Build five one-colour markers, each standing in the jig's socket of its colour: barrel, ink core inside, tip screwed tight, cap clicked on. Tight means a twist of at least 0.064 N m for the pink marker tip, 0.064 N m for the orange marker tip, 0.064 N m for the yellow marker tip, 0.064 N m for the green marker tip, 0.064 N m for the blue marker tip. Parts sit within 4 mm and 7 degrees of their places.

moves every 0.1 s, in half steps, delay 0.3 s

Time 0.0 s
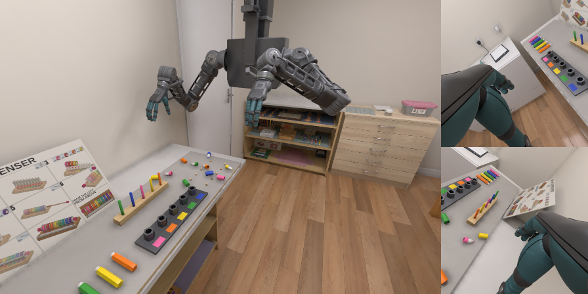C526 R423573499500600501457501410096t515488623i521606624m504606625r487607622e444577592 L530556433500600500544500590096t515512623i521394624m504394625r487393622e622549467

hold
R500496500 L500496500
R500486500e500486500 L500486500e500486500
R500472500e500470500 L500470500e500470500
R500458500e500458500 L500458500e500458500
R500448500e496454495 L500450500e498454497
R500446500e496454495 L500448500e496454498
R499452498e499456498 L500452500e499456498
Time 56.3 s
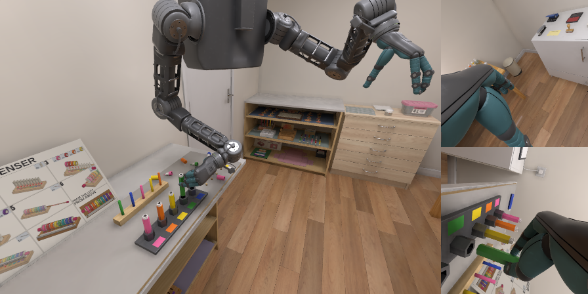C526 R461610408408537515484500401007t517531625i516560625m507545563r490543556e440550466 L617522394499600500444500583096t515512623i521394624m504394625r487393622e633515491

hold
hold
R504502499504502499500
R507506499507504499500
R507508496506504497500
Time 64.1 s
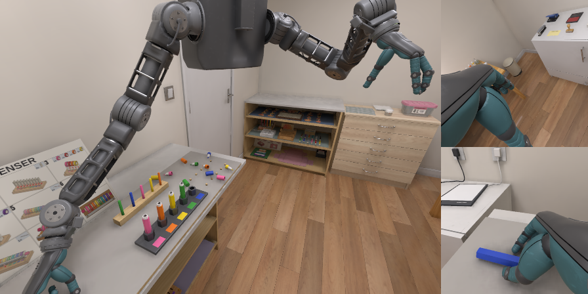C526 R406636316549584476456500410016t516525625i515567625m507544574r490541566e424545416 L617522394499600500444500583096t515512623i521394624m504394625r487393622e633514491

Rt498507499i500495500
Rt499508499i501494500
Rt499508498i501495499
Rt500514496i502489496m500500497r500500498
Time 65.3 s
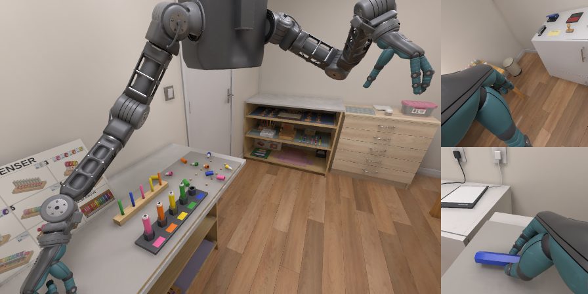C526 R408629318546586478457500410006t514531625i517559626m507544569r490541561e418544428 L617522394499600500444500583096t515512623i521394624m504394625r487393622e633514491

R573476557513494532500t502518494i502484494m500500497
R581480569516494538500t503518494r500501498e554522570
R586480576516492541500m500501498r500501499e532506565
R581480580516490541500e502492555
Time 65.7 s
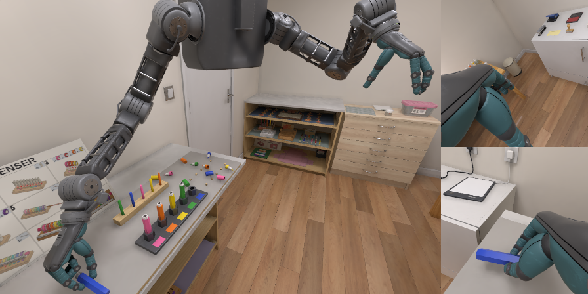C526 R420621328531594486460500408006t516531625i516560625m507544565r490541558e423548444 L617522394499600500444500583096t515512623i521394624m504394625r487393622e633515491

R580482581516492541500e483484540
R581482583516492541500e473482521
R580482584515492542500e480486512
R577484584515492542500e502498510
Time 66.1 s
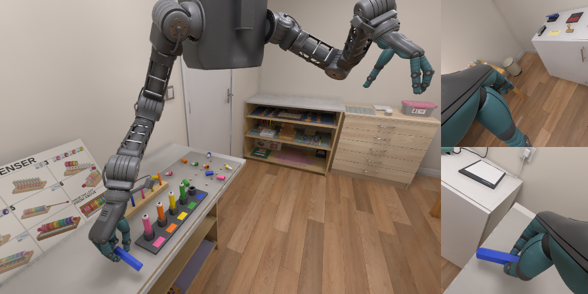C526 R436617344504600498465500406006t516531625i516560625m507545563r490542556e426548456 L617522394500600500444500583096t515512623i521394624m504394625r487393622e633515491

R576486588515492542500e506504500
R574486590515492542500e514508497
R570484591513492544500e537514511
R570486594513492541500e554516525
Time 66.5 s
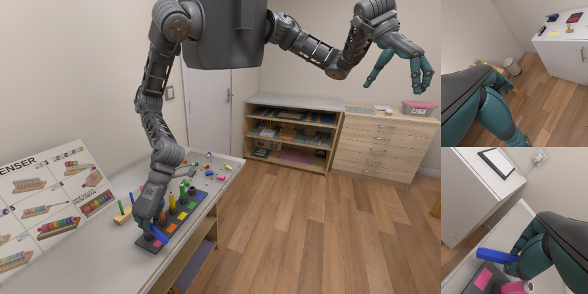C526 R451614362475596507470499405006t516531625i516560625m507545563r490542556e425547458 L617522394500600500444500583096t515512623i521394624m504394625r487393622e633515491

R565488600512492539500
R556486603510492541500
R551486608510494538500
R541488613509494534500
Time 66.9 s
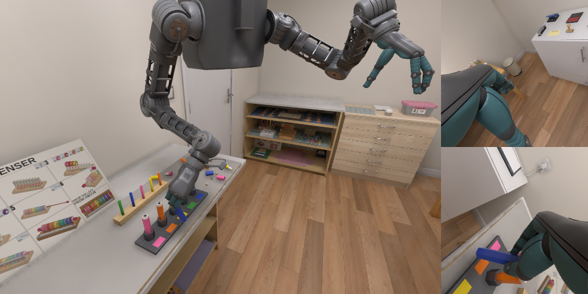C526 R464610382447584513476500403006t516531625i516560625m507545563r490542556e433549462 L618522394500600500444500583096t515512623i521394624m504394625r487393622e633514491

R522496612506496531500
R505502603504496527500
R488512584506498520500
R477518564504498513500t502515495i502487495r500501499e483486520
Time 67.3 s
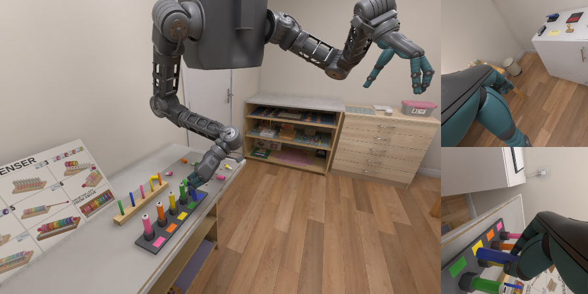C526 R473606404427567514481499402006t517531625i516560625m507545563r490542556e440549469 L617522394500600500444500583096t515512623i521394624m504394625r487393622e633514491

R471520541t501510497i501491497
R473518524500500503500t501509498i501493498
R485512510m500500501r500500501
R494504503501500501500r500499501
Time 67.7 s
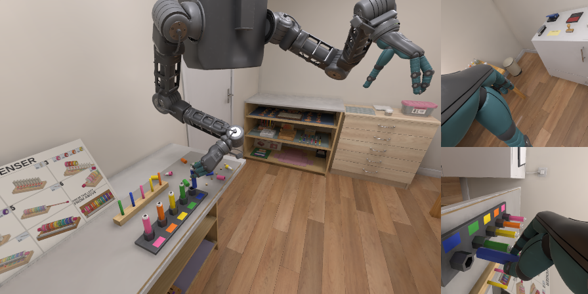C526 R470608420419556514483499401006t517531625i516560625m507545563r490543556e437546474 L617522394499600500444500583096t515512623i521394624m504394625r487393622e633515491

hold
hold
hold
R504504499500500503500
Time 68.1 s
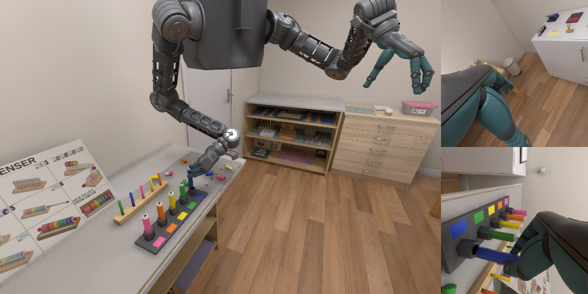C526 R467610423418556514483500401007t516531625i516560626m507545564r490543556e436545475 L617522394500600500444500583096t515512623i521394624m504394625r487393622e633514491

R508506497500498506500
R508510497
R504510499
R500512500
R500512500
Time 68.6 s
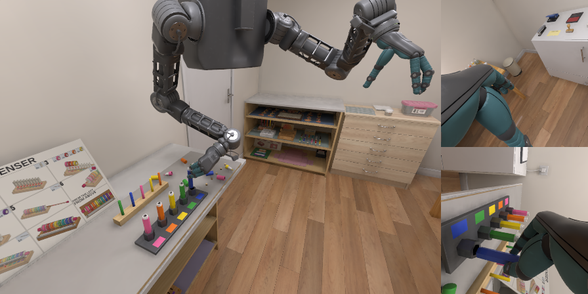C526 R468611422417554513484499401007t517531625i516560626m507545564r490542556e438546474 L617522394500600500444500583096t515512623i521394624m504394625r487393622e633514491

R500512500
R500512500
R500512500
R500512500
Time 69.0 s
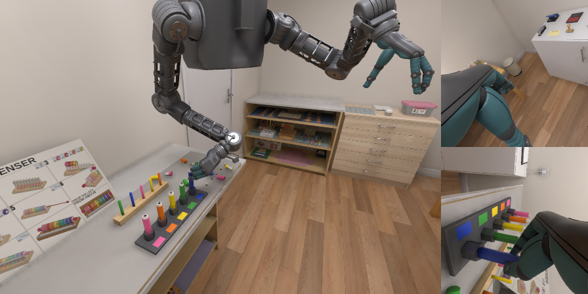C526 R468614422416553513484500401007t517531625i516560626m507545564r490542556e439547474 L617522394500600500444500583096t515512623i521394624m504394625r487393622e633514491

R500512500
R500512500
R500512500
R500512500
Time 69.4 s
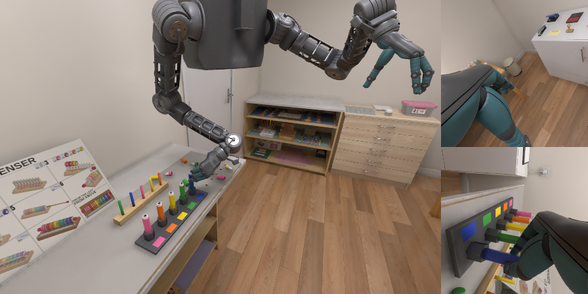C526 R468616422416553513484499401007t517531625i516560626m507545564r490542556e440547473 L617522394500600500444500583096t515512623i521394624m504394625r487393622e633514491

R500512500
R499508501
R499504501
R500502500
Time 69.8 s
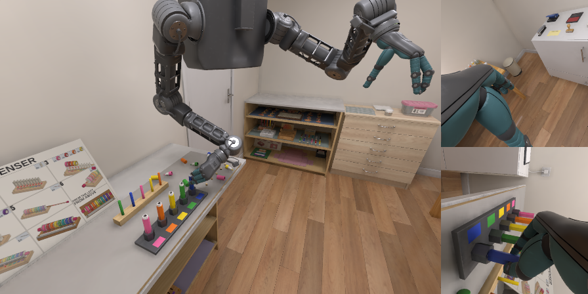C526 R468618422417553513484499401007t517531625i516560626m507545564r490542556e441548473 L617522394500600500444500583096t515512623i521394624m504394625r487393622e633514491

hold
Rt502510497i501491497
R500500500501502501500t501505499i500496499
R500500500501504501500t500499500i500501500
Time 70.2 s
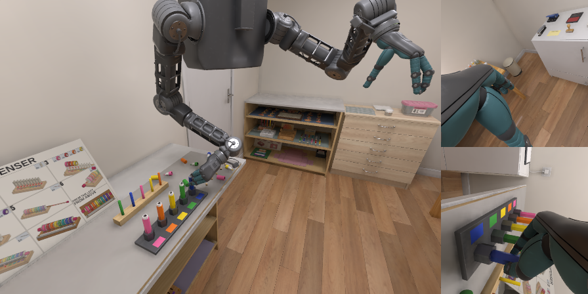C526 R468619422417553513484499401007t516531625i515560626m507545564r490542556e441548472 L617522394500600500444500583096t515512623i521394624m504394625r487393622e633514491

R500500500500504500500t500497500i500502500
R500500500500504500500t500496500i499504500
R504494499500504500500t500496500i499504500
R510482496t500498500i500503500m500500502r500499502
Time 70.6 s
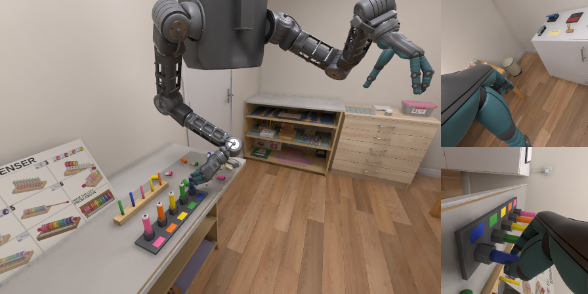C526 R468619422416553515482500402008t516530625i515562626m507545564r490542556e442548472 L617522394500600500444500583096t515512623i521394624m504394625r487393622e633515491

R517464489499504496500r500499505
R522450480498510490500t500501500m500498505r500498506
R512446462494520480500m499499504r500499506
R492456442490530468500r500499504
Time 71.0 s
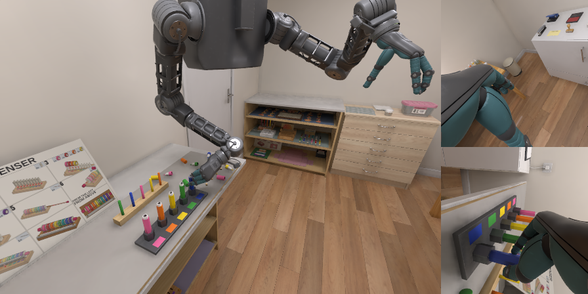C526 R470617422417553517480500402014t516526625i515566626m507545565r490542558e442548473 L617522394500600500444500583096t515512623i521394624m504394625r487393622e633514491

R463468435486536463500m500500502r500500503
R440476441483540461500m500500502
R423482453480540463500m500500502
R411484460477538466500m500500502e454472522
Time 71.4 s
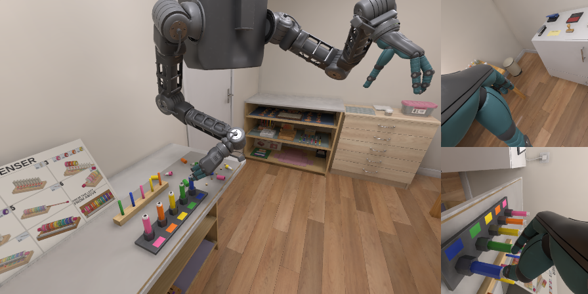C526 R471608413431568526464500407013t516527625i515566626m506544569r490540564e442547474 L617522394499600500444500583096t515512623i521394624m504394625r487393622e633514491

R404486467477536469500m500500502e424466506
R399486471476536471500m500500502e400456494
R398488476473534473500m500500502e392444490
R398488478473534476500m500500502e402436497
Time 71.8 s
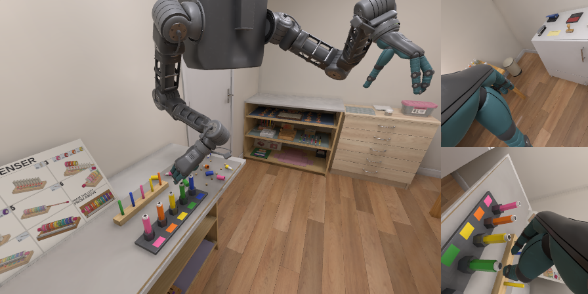C526 R456605404459586531440500420013t516527625i515566626m506543571r490540566e432542477 L618522394499600500444500583096t515512623i521394624m504394625r487393622e633515491

R395490478474532478500e427434512
R395490478474530480500e446434520
R398492484476528485500e461440523
R405492485479524487500e476452524
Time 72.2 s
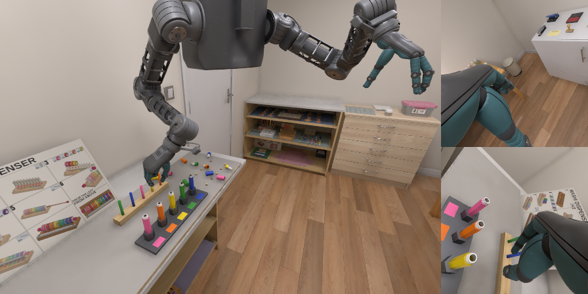C526 R436603398483596521422500438013t516527625i515566626m507543574r490540566e413530477 L617522394499600500444500583096t515512623i521394624m504394625r487393622e633515491

R418500487482518490500e492470523
R433510491486514494500e500484517
R455520495490510496500
R476524496494506497500
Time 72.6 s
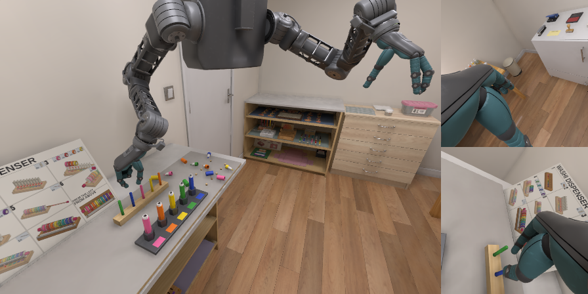C526 R416601394497600507412500453013t516527625i515566626m507543574r490540566e407520482 L617522394499600500444500583096t515512623i521394624m504394625r487393622e633514491

R489520497
hold
hold
hold
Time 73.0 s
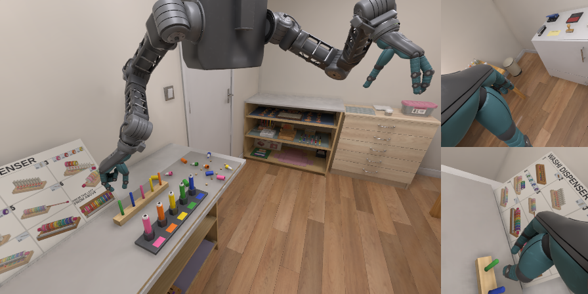C526 R408605392500600500409500459013t516527625i515566626m507543574r490540566e408520483 L617522394499600500444500583096t515512623i521394624m504394625r487393622e633514491

hold
R500502500
R500516494
R500530489
R500546486
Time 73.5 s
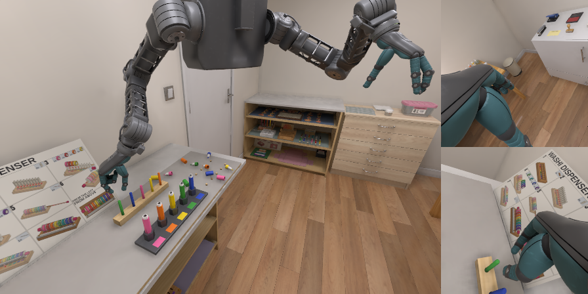C526 R407606392500600500409500459013t516527625i515566626m507543574r490540566e408520483 L617522394500600500444500583096t515512623i521394624m504394625r487393622e633514491

R498552487e505526477
R499546493
R500530497
R500516500
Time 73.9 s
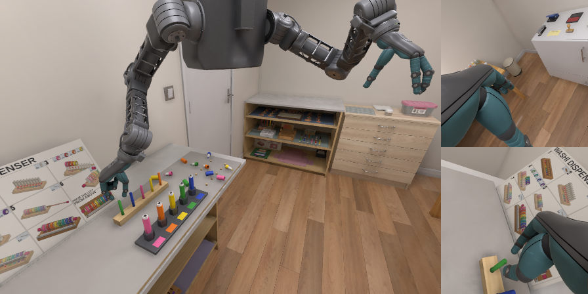C526 R407614390500600500409500459013t516527625i515566626m507543574r490540566e409525479 L617522394500600500444500583096t515512623i521394624m504394625r487393622e633514491

hold
hold
hold
Rt499507500i500494500
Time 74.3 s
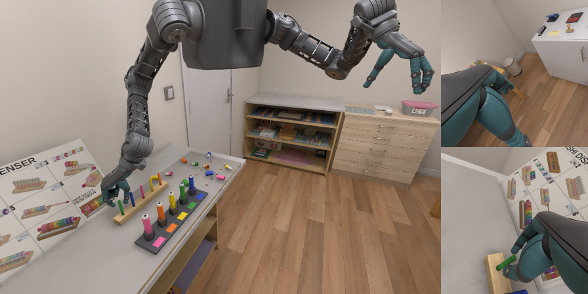C526 R407618390500600500409500459013t516527625i515566626m507543574r490540566e410527478 L617522394500600500444500583096t515512623i521394624m504394625r487393622e633514491

hold
Rt499507499i500494500
Rt500507499i501494500
Rt500506500i501494500
Rt500504500i501494500
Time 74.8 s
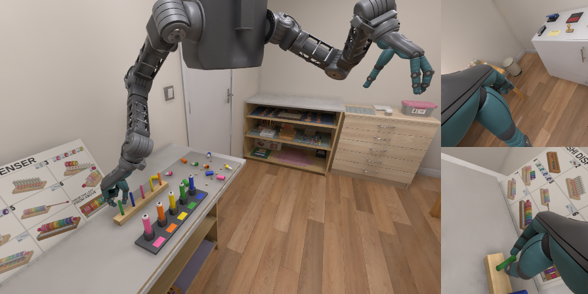C526 R407618390500600500409500459003t515533625i515560626m507543574r490540566e410527478 L617522394500600500444500583096t515512623i521394624m504394625r487393622e633514491

Rt500502499i500495498
Rt501505497i501493497m500500497r500500498
R501492501t501506497r500500497
R500476500t501509497i501493498m500500497
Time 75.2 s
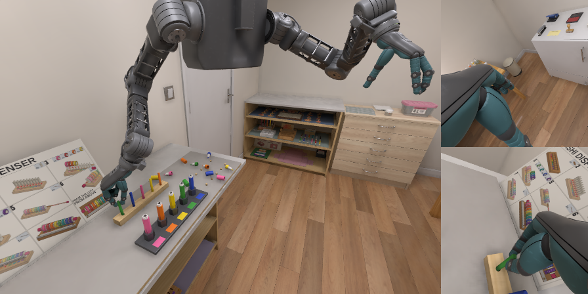C526 R407618390500600500409500459000t515536625i516557627m507543574r490540566e410527478 L617522394500600500444500583096t515512623i521394624m504394625r487393622e633514491

R499454499t501508498m500500497r500500497
R501432496e483472511
R507412482i501492498m500500497r500500497e477474503
R515396462e490496493
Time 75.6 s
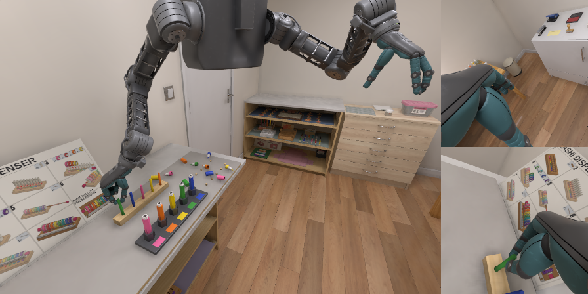C526 R407614390500600500409500459000t515537624i516556626m507543571r490540562e409525479 L617522394500600500444500583096t515512623i521394624m504394625r487393622e633514491

R525398438e507530476
R535412419m500501498r500501499e507548442
R539438401e498558405
R543464388e497560380
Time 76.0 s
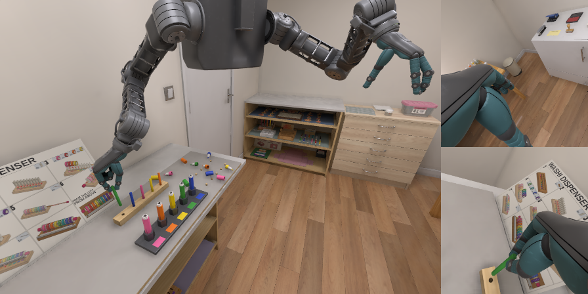C526 R410594382500600500409500459000t515536624i516556626m507543568r490540560e408524478 L617522394499600500444500583096t515512623i521394624m504394625r487393622e633515491

R546484388e506556374
R544494395e513542384
R535498411e516530401
R529500428e518522419
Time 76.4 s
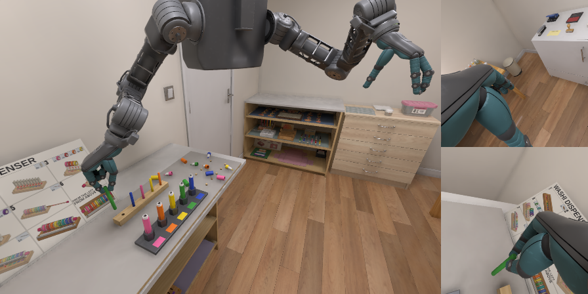C526 R419585361500600500409500459000t515536624i516556626m507544566r490541559e408536456 L617522394500600500444500583096t515512623i521394624m504394625r487393622e633515491

R524500445e515514439
R518500459e512508456
R508500474e507504473
hold
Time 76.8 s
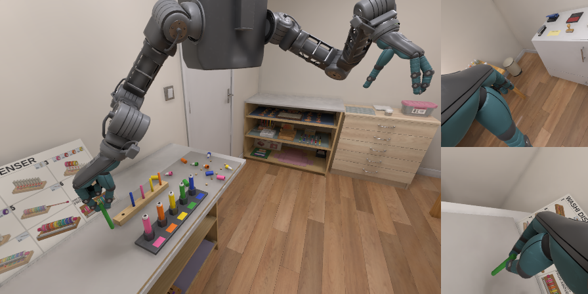C526 R425585345500600501409500459000t515536624i516556626m507544566r490541559e411541439 L617522394500600500444500583096t515512623i521394624m504394625r487393622e633515491

hold
hold
R500500500 B498502500
B494509500
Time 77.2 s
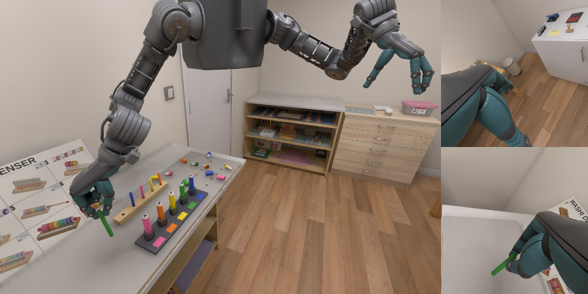C526 R426585342500600500409500459000t515536624i516556626m507544566r490541559e412541435 L617522394500600500444500583096t515512623i521394624m504394625r487393622e633515491

B489520500
B483532500
B477542500
B472549500
B469555500
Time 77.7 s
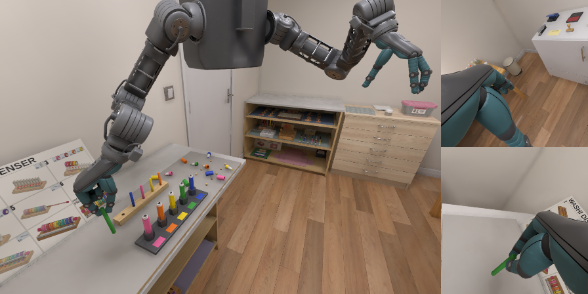C526 R429585347500600500409500459000t515536624i516556626m507544566r490541559e416541443 L620522399500600500444500583096t515512623i521394624m504394625r487393622e637515498

B467559500
B466560500
B467559500
B469557500
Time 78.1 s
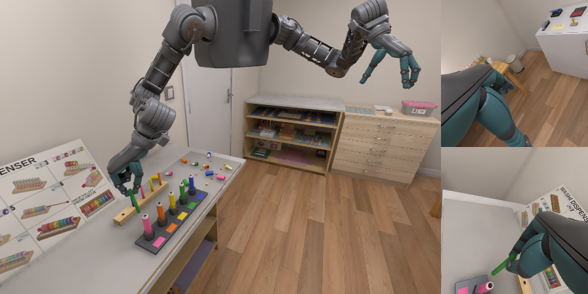C526 R439585368500600500409500459000t515536624i516556626m507544566r490541559e427541465 L630522420499600500444500583096t515512623i521394624m504394625r487393622e648515521

B471552500
B474545500
B480536500
R500498497 B486526500
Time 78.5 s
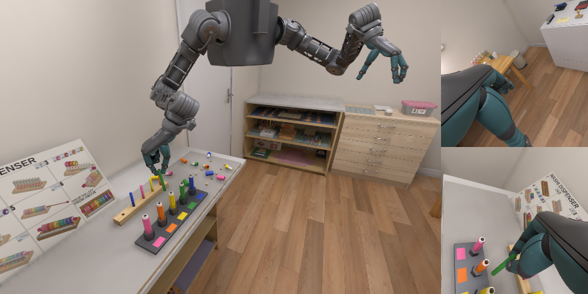C526 R452585393500600500409500459000t515536624i516556626m507544566r490541559e439541489 L643522445500600500444500583096t515512623i521394624m504394625r487393622e660515545

B492515500
hold
hold
R499498499500502500500
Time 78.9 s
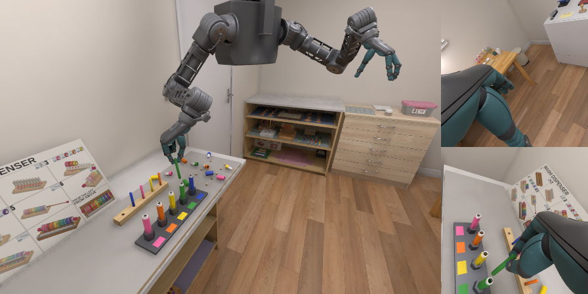C526 R459585408500600500409500459000t515536624i516556626m507544566r490541559e445541501 L650522460500600500444500583096t515512623i521394624m504394625r487393622e666515557

hold
hold
hold
R504510504496500504500
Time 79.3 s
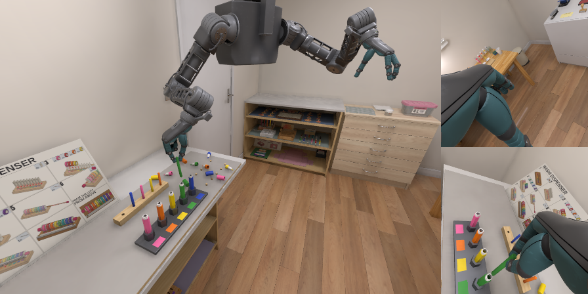C526 R459585408500600500408500460000t515536624i516556626m507544566r490541559e445542501 L650522460499600500444500583096t515512623i521394624m504394625r487393622e666515557

R507520507493500510500
R510526510493500510500
R510524507493500507500
R507516504496500504500
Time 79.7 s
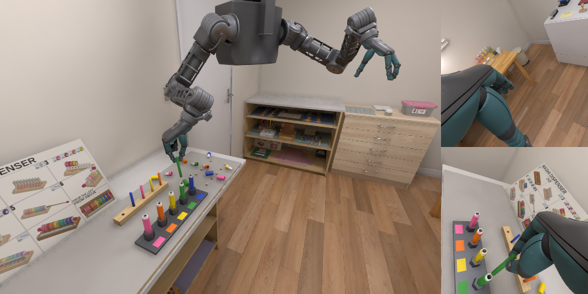C526 R459586408498600498408497460000t515536624i516556626m507544566r490541559e445542502 L650522460500600500444500583096t515512623i521394624m504394625r487393622e666515557

hold
hold
hold
hold
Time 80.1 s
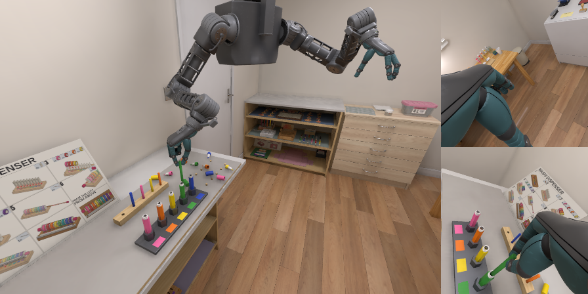C526 R461590409493600495409491460000t515536624i516556626m507544566r490541559e446543503 L650522460500600500444500583096t515512623i521394624m504394625r487393622e666515557

R497502500
R496508501
R496510501
R497510500
R497510500
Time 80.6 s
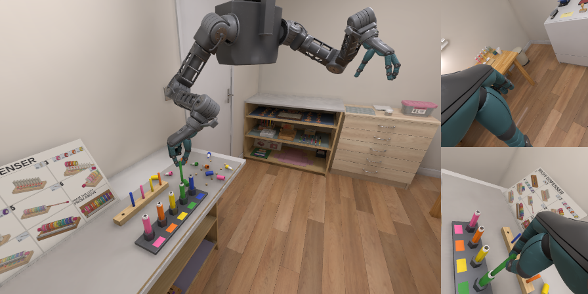C526 R460590409493600495409491460000t515536624i516556626m507544566r490541559e446542504 L650522460500600500444500583096t515512623i521394624m504394625r487393622e666515557

R497510500
R499510501
R500508500
R501506499
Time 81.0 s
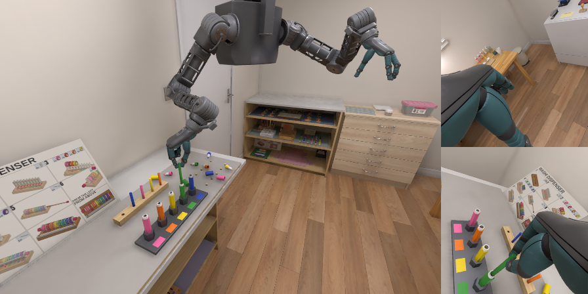C526 R460593409493600495409491460000t515536624i516556626m507544566r490541559e446543504 L650522460500600500444500583096t515512623i521394624m504394625r487393622e666515557

R501502499
hold
hold
R500518500
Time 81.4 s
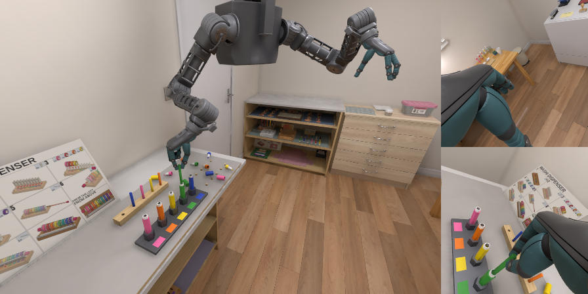C526 R460594409493600495409492460000t515536624i516556626m507544566r490541559e447543504 L650522460500600500444500583096t515512623i521394624m504394625r487393622e666515557

R500538500e504502499
R501558501e507506499
R500564500e511508497
R501558501e513508498
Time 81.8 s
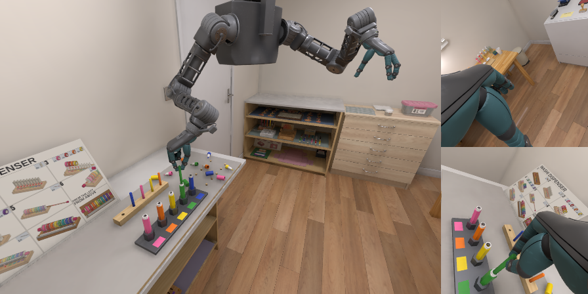C526 R460598409493600495409492460000t515536624i516556626m507544566r490541559e447543504 L650522460500600500444500583096t515512623i521394624m504394625r487393622e666515557

R500540500
R499520499
R500506500
hold
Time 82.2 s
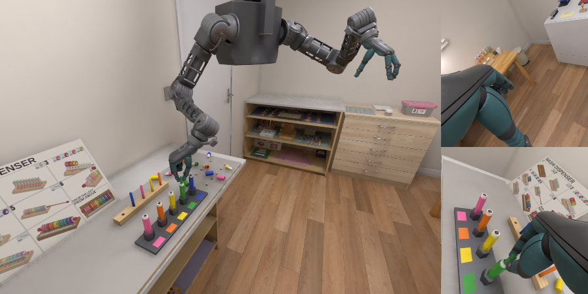C526 R460609410493600495409491460000t515536624i516556626m507544566r490541559e449545504 L650522460500600500444500583096t515512623i521394624m504394625r487393622e666514557

hold
hold
R500500500500498500500t500505499i501493498
R500500500500496500500t500502500i500498500
